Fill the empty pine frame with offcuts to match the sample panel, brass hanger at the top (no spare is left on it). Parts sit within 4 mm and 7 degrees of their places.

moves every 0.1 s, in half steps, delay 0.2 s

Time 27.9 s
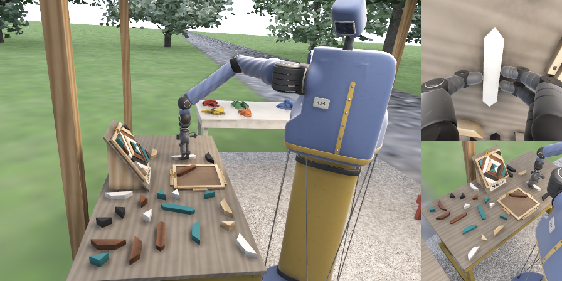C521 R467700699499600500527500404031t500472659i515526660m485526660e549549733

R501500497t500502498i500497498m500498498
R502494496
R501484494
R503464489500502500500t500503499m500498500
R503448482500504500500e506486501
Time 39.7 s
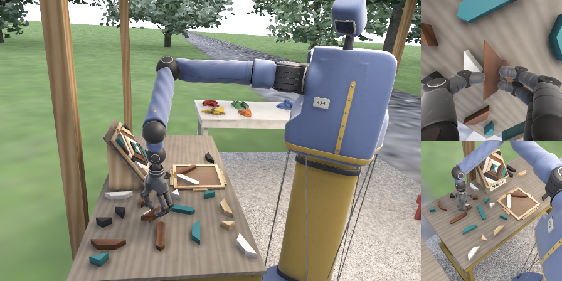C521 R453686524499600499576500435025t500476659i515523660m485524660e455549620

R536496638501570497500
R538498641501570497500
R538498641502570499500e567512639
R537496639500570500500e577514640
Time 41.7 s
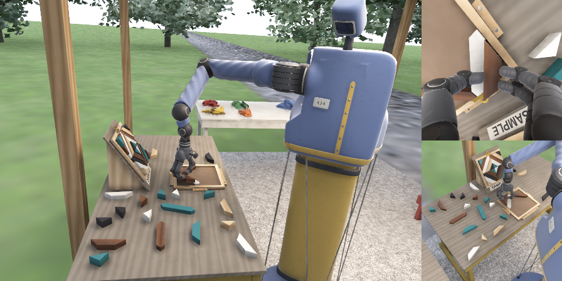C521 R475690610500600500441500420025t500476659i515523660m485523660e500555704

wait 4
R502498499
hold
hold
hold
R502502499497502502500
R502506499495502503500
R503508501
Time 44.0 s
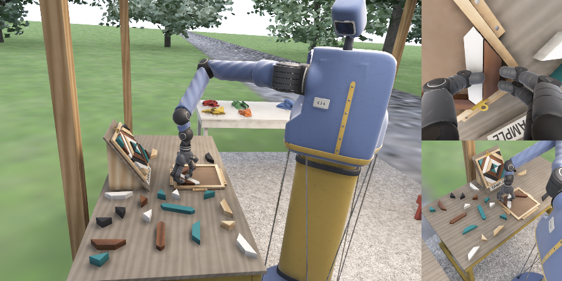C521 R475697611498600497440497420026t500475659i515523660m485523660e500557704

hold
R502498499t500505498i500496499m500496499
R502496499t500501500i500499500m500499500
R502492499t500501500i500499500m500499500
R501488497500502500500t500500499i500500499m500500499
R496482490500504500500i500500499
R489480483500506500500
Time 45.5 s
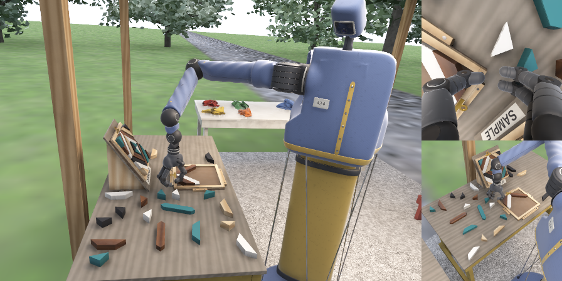C521 R460693591499600499421499439025t500475658i515523660m485523660e482556684

R474496462500514500500
R485498476498508501500
R495498489499504503500
hold
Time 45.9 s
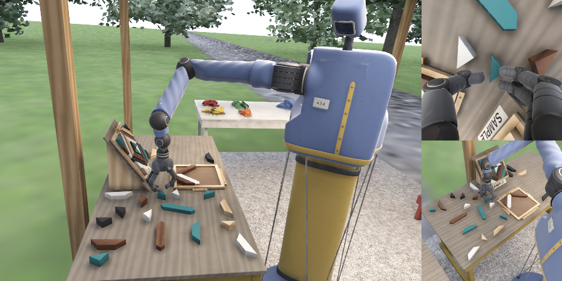C521 R450693577500600500412500452025t500475658i515523660m485523660e472554669

R503498501500500500500
hold
hold
hold
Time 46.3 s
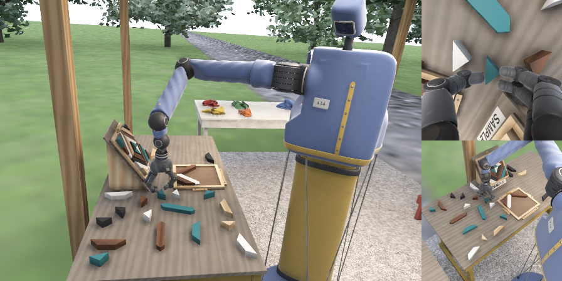C521 R449693576499600500411500454025t500475658i515523660m485523660e471553667

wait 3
R504496502
hold
hold
R503496501
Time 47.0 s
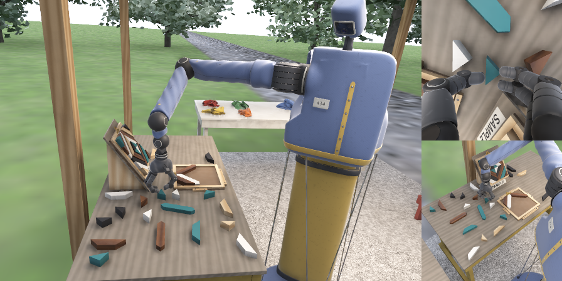C521 R449693576500600500411500454025t500475658i515523660m485523660e471553668

hold
R503498501
R503508501
R503518501
R503518501
R503510501t500504501i500496500m500496500
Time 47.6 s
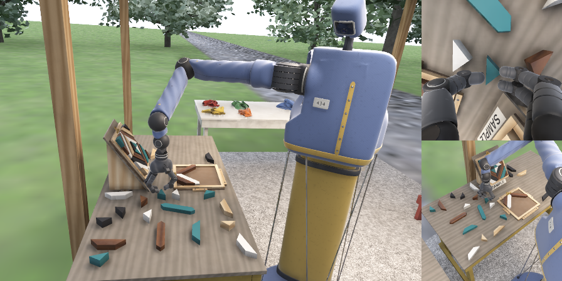C521 R449694576500600500411500454025t500475658i515523660m485523660e471553667

R503502501t500505501i500495500m500495500
R504500502i500495500m500495500
Rt500504500i500495500m500495500
R503496501t500499499i500499499m500500499
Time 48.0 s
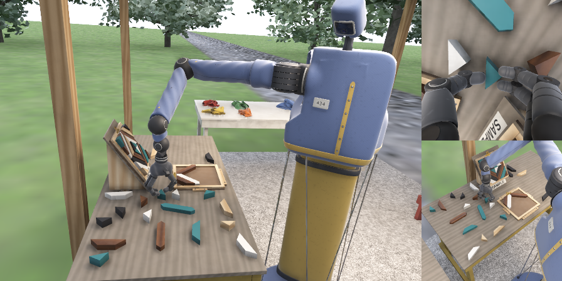C521 R449697576500600500411500454022t500477659i515522660m485522660e470553666

R503492501t500502498i500496498m500498499
R504484502t500505496i500494496m500495497
R508464509500496500500i500495497m500496498
R517448520500492500500t500506497i500494497m500495498
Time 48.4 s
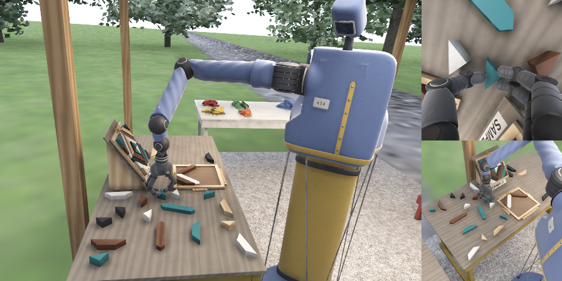C521 R450697576500600500411500454017t500479659i515519660m485518660e470553666

R530446538500484500500m500494498
R543454554500476500500t500507497i500493497
R551470567500468500500t500508496i500492497m500493497
R558486575502464499500i500492496
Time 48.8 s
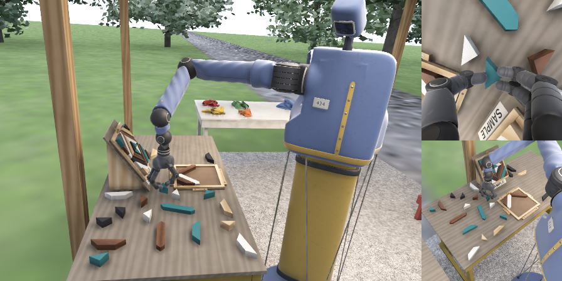C521 R453688581499600500414499448017t500479658i515519660m485518660e476554675

R558496575502464499500t500509495
R551498567502468499500
R539498551502476499500
R528498534500484500500e532502532
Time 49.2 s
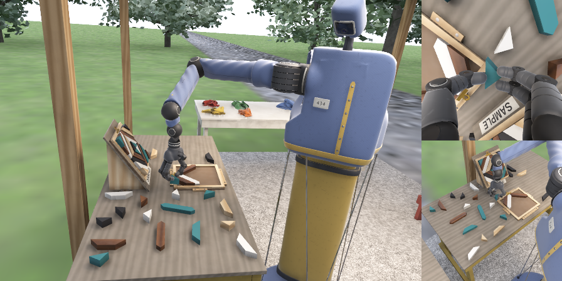C521 R464685596499600500430499429017t500479659i515519661m485518660e487553691

R518504517500492500500
R509510506t500506497i500494497m500495497
R501510502
R500506500
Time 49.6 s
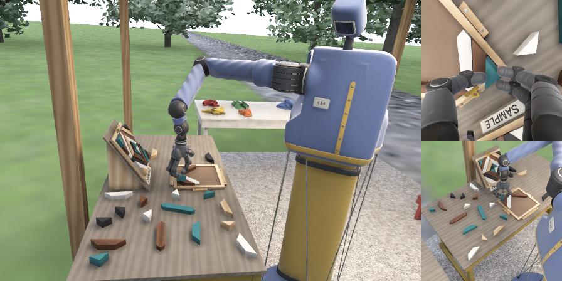C521 R470685604499600500440499420017t500479659i515519661m485518660e494553699

R503502501
hold
hold
hold
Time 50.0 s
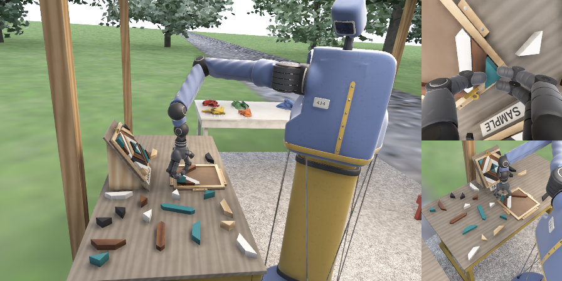C521 R470688604499600500440500420017t500479659i515519661m485518660e493553698

hold
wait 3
R502500496507500496500
R501504494510500494500
R500506493509500495500m500494497
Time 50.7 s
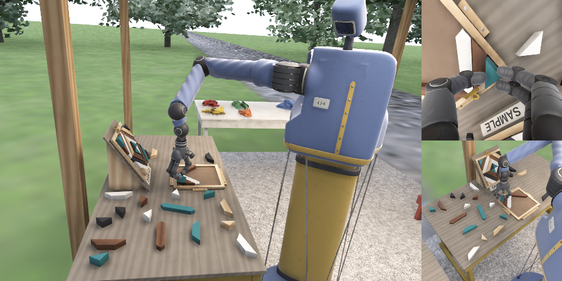C521 R470688604500600501440500420017t500479659i515519661m485518660e493553698

R502508499
R505512504
R509516506
R507512503
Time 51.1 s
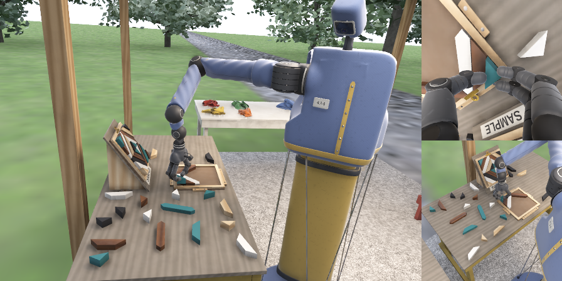C521 R470690604503600506440506420017t500479659i515519660m485518660e488552692

R503508501
R502508499
R502510499
R502508499
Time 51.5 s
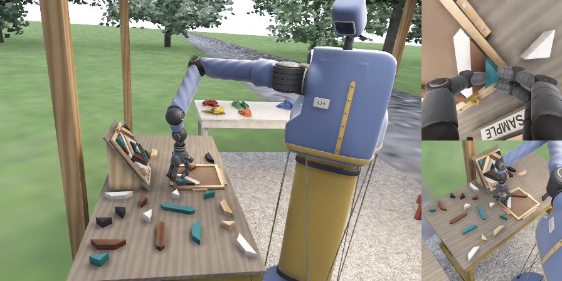C521 R470693604503600506440506420017t500479659i515519660m485518660e487552691

R502504499
hold
hold
R502496499t500505498i500495498m500496498
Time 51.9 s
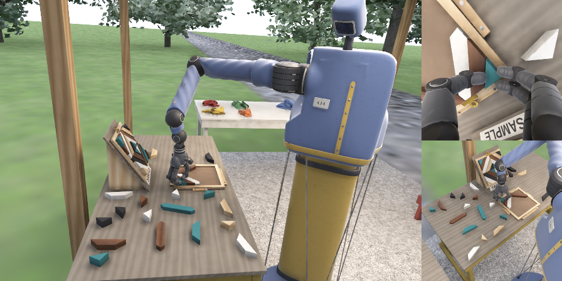C521 R470695604503600506440506420017t500479659i515519660m485518660e486552689

R502494499t500502499i500498499m500499499
R502490499t500499500i500501500m500501500
R502484499500498500500t500498500i500502500m500502500e507508507
R503476493500494500500t500496500i500504500m500504500e505504509
R501472483498488501500t500493500i500508500m500508500e500500500
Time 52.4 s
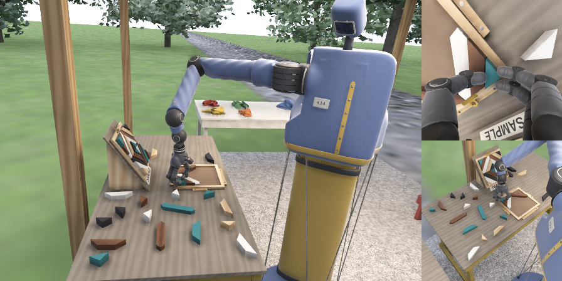C521 R470694604503600506440506420017t500479659i515519661m485518660e486552690

R501478464500476500500e480500475
R498488443500464500500t500497500
R495494419500448500500
R493498397498434501500
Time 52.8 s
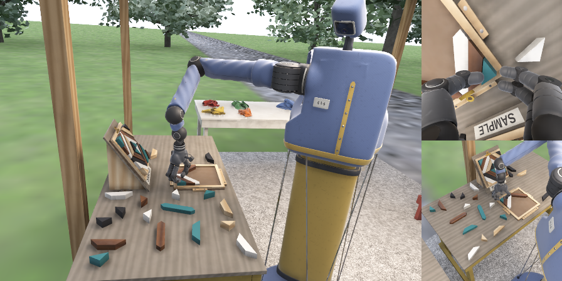C521 R470690600502600505449505414030t500473659i515525661m485525660e485553689

R492498376498420501500
R491496364497412499500
R493496359497408499500
R492496354497404499500e443498366
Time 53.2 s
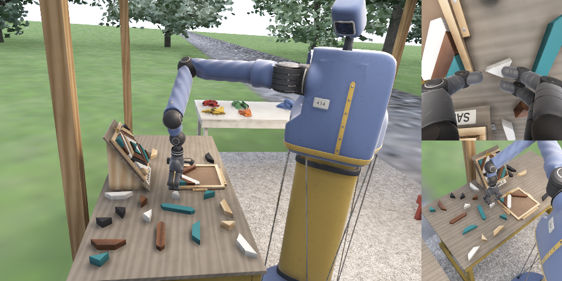C521 R468690578499600505494505400032t500472659i515527661m485526660e472553669

R491496355497406499500e452492361
R490496354497404499500e460490363
R491498360497406499500e470494368
R489496361496408498500
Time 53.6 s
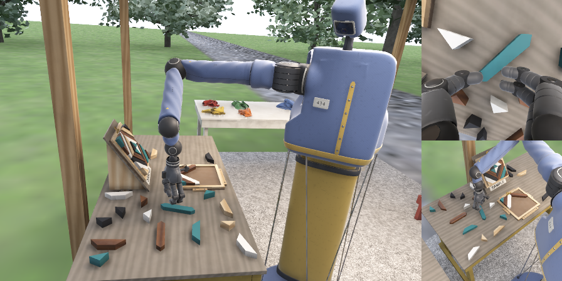C521 R465690547498600502560503420032t500472659i515527661m485527660e459552639

R492494373496416498500
R494496391497426499500
R494500414498442501500e496498411
R497504434500456500500e500494427
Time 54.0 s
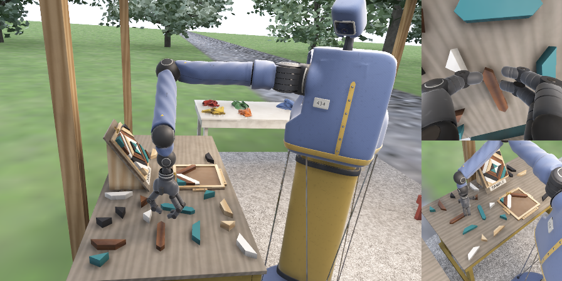C521 R463690517499600500597501476032t500472659i515527661m485527660e454551611

R500514458498472501500
R500524477498484501500
R501522490
R501514497498498501500
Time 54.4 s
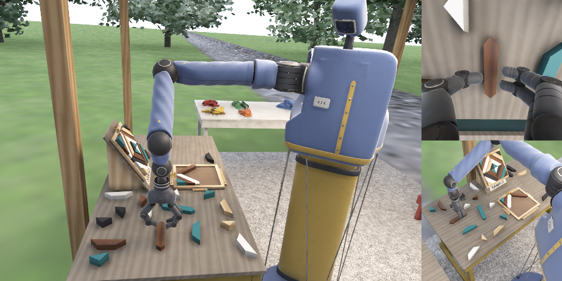C521 R462691503500600500600500509032t500472659i515527661m485527660e454550595

hold
R504498502
hold
hold
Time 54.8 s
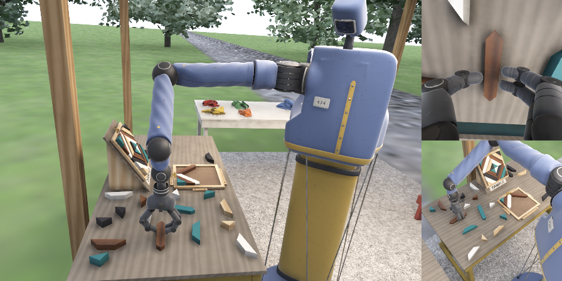C521 R461696500499600500599501514032t500472659i515527661m485527660e454552593

hold
R503512498499500498500
R503524498
R503520498
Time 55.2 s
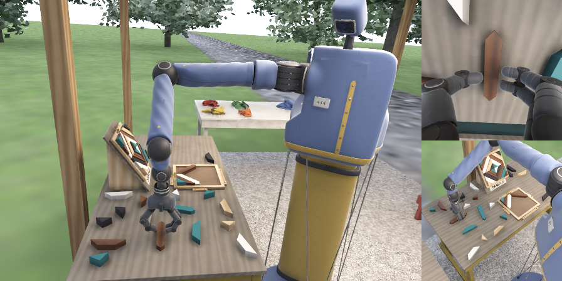C521 R461696500499600499599501514032t500472659i515527661m485527660e454552593

R503510501t500507500i500495499m500496500
R504504502i500494499m500495500
R504500502t500503500m500495500
R503500501t500501499i500499499m500499499
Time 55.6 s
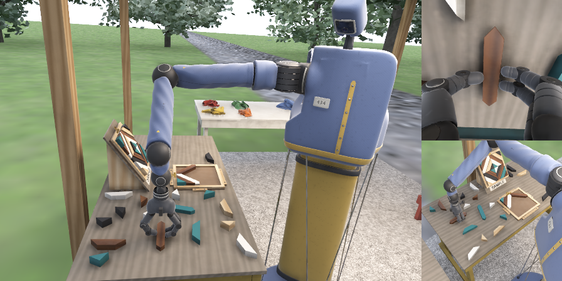C521 R461700500500600499599500514028t500475659i515525660m485525660e454554591

R503500501t500503498i500498499m500498499
R501494502i500499499m500499499
R502484503
R505464509i500498499m500498499
R509444518500498500500
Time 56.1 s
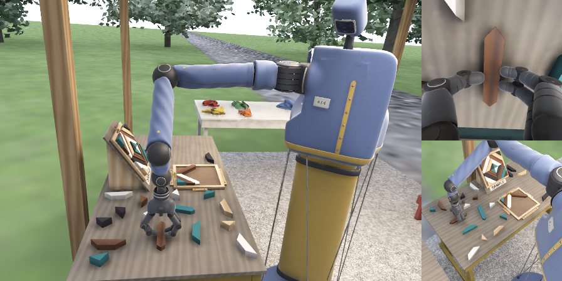C521 R462700500500600499599500514027t500475659i515524660m485524660e454554592

R513436537500496500500t500503498i500497499m500497499
R519438557500492500500t500504498e498472562
R525456579500488500500m500496499
R532474598502486499500t500505498i500496499m500496498
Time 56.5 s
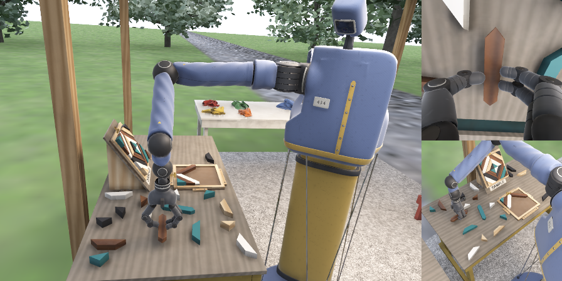C521 R463691504500600498599500515026t500476659i515524660m485524660e454551599

R537490621502482499500m500495498
R541496632502480499500t500506497i500495498e518504625
R544498640502480499500
R544496640503480501500t500507497i500494498m500494498
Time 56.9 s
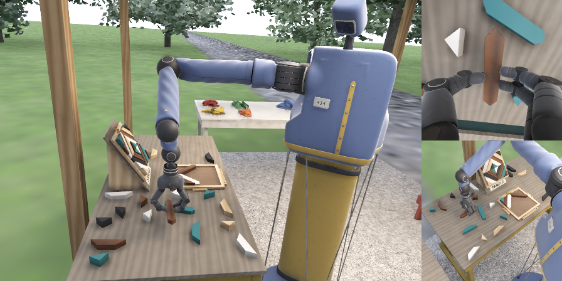C521 R469685525500600498597501526026t500476659i515524660m485524660e455549621

R545498641503480501500
R545498637500480500500t500508496i500493498m500493497
R542498634502480499500
R542496629502480499500e576510639
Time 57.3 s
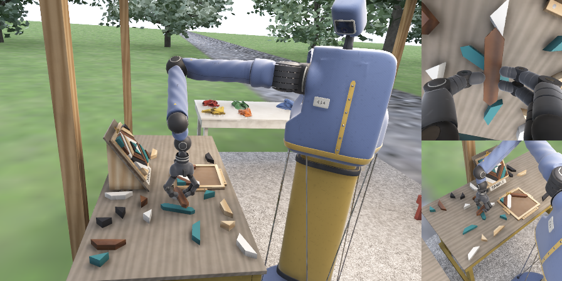C521 R477685555499600499592501540025t500476659i515524660m485524660e463551651

R541498627502480499500e587512637
R541498623500482500500e597508635
R541498623500482500500e606500625
R538496622502482499500e611498619
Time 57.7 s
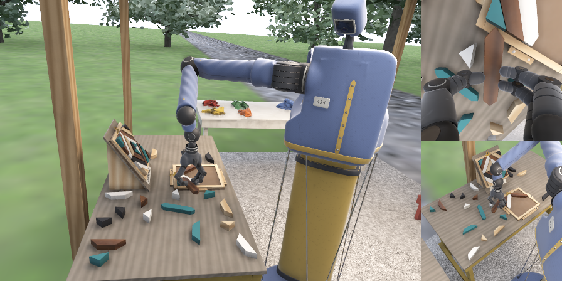C521 R486685583500600499584501554025t500476659i515524660m485524660e480553682

R537496618502484499500e616492612
R539498620501484502500e628488604
R539498620501482502500e634482598
R537498621502482499500e637482589
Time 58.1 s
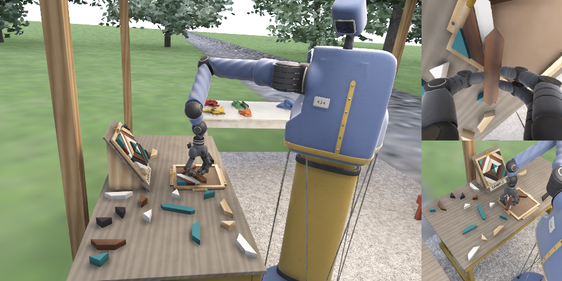C521 R494685610500600499577501564025t500476659i515524660m485524660e504553708

R536498616502482499500e639476576
R532498602501486502500e620474557
R527498582501488502500e595476543
R519500557500492500500e562480525
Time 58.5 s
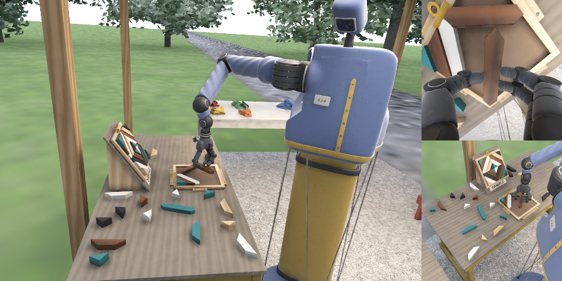C521 R502685636500600499567501574025t500476659i515524660m485524660e533548727

R510500536500494500500e527472509
R506512517e496472498
R501522506e479488492
R502524499e479504492
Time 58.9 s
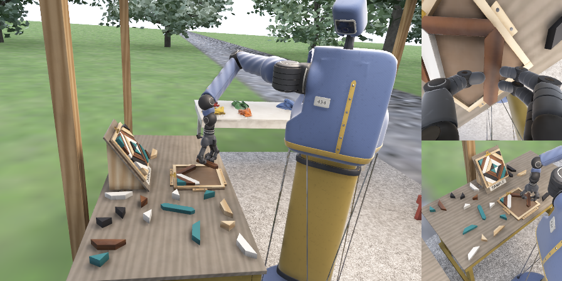C521 R506685650499600499562501579025t500476659i515524660m485524660e548542733

R501518497e488510496
Re497508499
hold
R501498497
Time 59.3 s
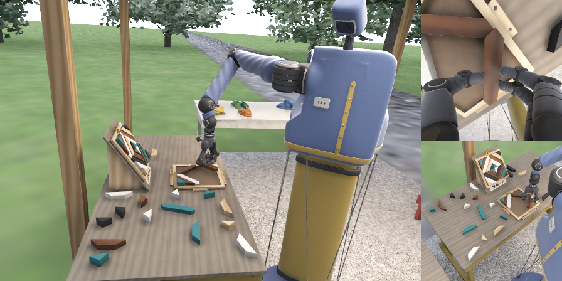C521 R506690651499600499562501579025t500476659i515524660m485524660e545541732

hold
R501498497
hold
hold
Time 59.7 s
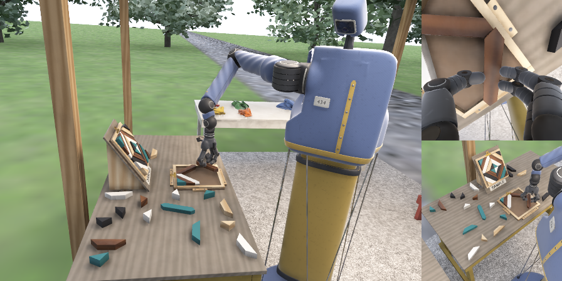C521 R506690651499600499562501579025t500476659i515524660m485524660e545541732

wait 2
R500498496
R499498494
hold
R500498496
hold
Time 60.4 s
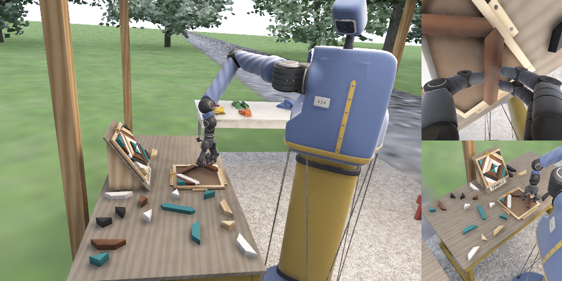C521 R506691651499600499562501579025t500476659i515524660m485524660e545541732

hold
R502502496
R501510494502500499500
R501512494
R501510494502500499500
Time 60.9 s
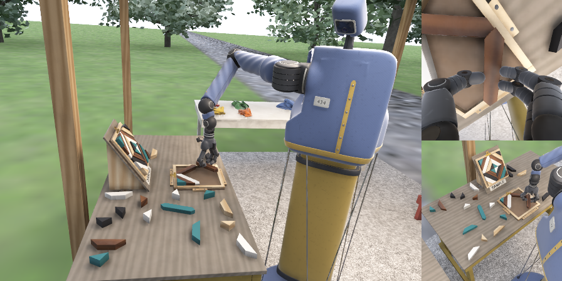C521 R506691650499600499562501579025t500476659i515524660m485524660e544542732

R501508497
R496508498e492514498
R496508498e494514499
R499508498e493512500
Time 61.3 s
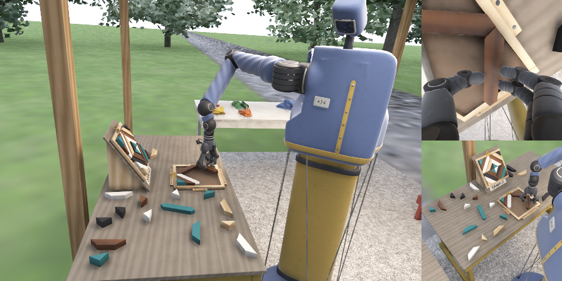C521 R506694650500600500562500579025t500476659i515524660m485524660e541543730

R502510499501498502500e493510500
R503510501e496508500
R503508501500496500500e498508501
R502504499
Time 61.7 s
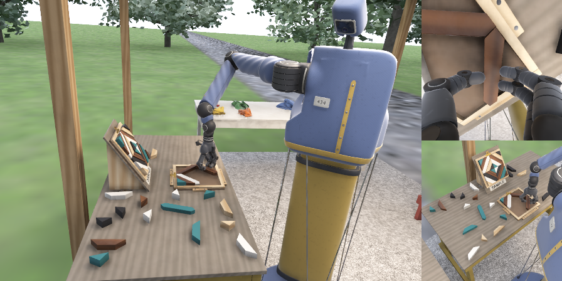C521 R505696650500600500562500579025t500476659i515524660m485524660e540545730

R502502499
Rt500509495i500493497m500493497
hold
hold
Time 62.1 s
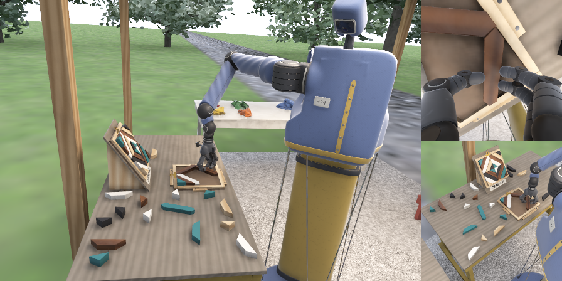C521 R506698650500600500560500580025t500476659i515523660m485524660e540546730

R501498497t500507497i500495498m500495498
R501496497t500502499i500499499m500498499
R501492497t500499500i500501500m500501500
R502486496t500497500i500503500m500503500
R504478491500502500500i500503500
R505474481500504500500t500497500
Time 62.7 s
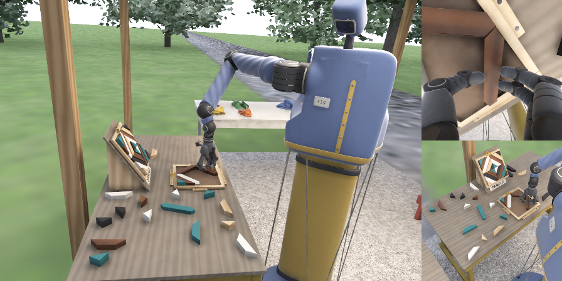C521 R505697650500600500560500580026t500475659i515524660m485524660e540545730

R508480464500506500500e476504491
R513490445502510499500e455520481
R518496423500514500500e433528468
R524500405500518500500e411528454
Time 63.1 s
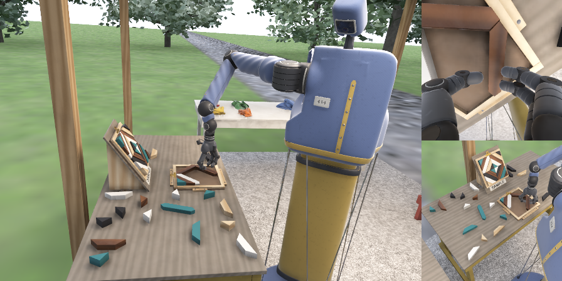C521 R507693645500600500563500578032t500472659i515527660m485526660e539544729

R528500393500520500500e396534442
R528496389500522500500e384530426
R526498394502520499500e379530415
R526496402499518498500
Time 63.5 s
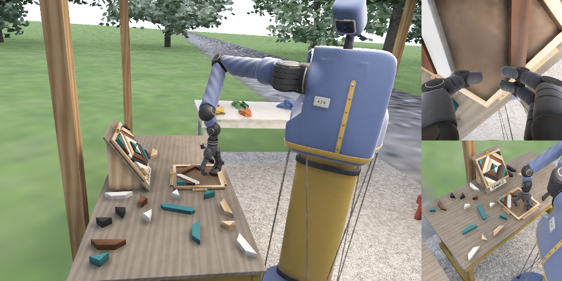C521 R512693625499600500573500568032t500472659i515527660m485526660e521550720

R523498408499518498500
R525498414499516498500e400508395
R521496416500516500500e404506395
R522498421500516500500e414504391
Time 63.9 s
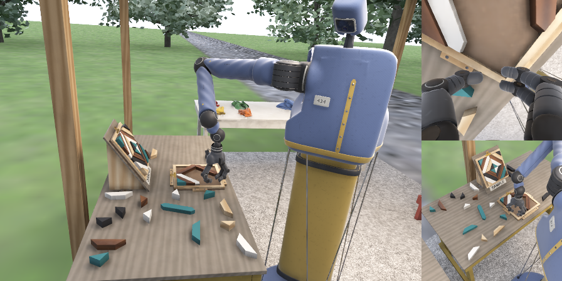C521 R517693604500600500582500557032t500472659i515527660m485526660e495554699

R523496423500516500500
R523498423500514500500
R521498424499514498500e443498385
R521498424499516498500e456510398
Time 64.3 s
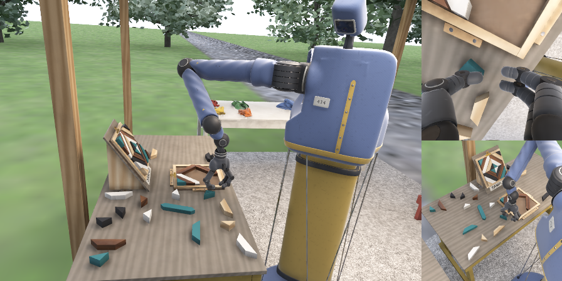C521 R521693587499600500588501547032t500472659i515527660m485526660e473554672

R523496420500516500500e462526397
R529498402498520501500e461536376
R534500395498520501500e462538366
R526500413500516500500
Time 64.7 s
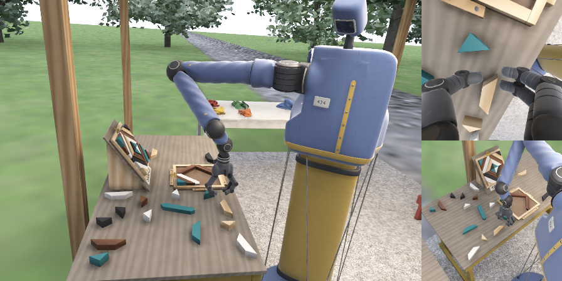C521 R524693572499600500593501538032t500472659i515527660m485526660e462555647

R514498447500510500500
R511500472
R508502490498502501500
R505502497
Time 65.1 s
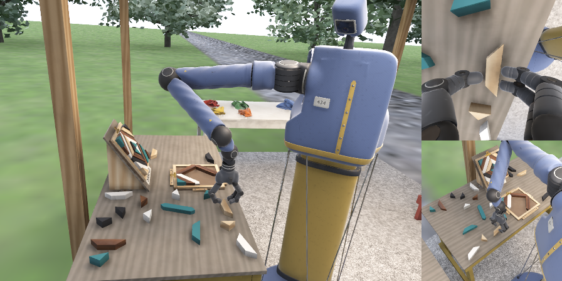C521 R529693556499600500596501528032t500472659i515527660m485526660e456561622

R502502499
hold
hold
hold
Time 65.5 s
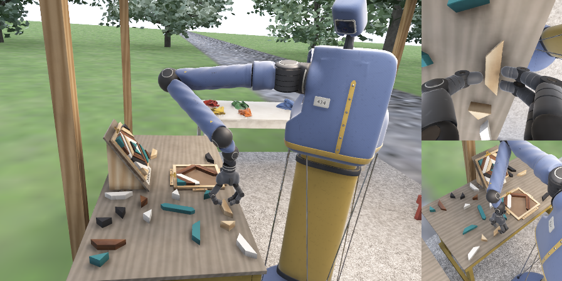C521 R529694554499600499596501527032t500472659i515527660m485526660e456562619

hold
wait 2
R504496502
R505496504
hold
